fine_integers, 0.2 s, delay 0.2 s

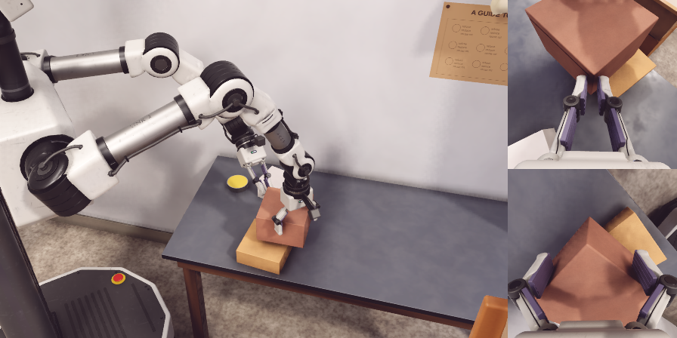R 612 -278 133, 1 0 -100, -100 2 -1, 96. L 610 -117 145, 0 -80 -60, -100 0 1, 13. Camera 30 -1159 1170, 36 69 -62, 88 -48 -2
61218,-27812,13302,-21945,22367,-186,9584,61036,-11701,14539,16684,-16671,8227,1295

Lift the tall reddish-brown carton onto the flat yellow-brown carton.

56126,-26200,12475,-21246,23087,-7,9514,57375,-11133,13524,15830,-17187,7895,1248
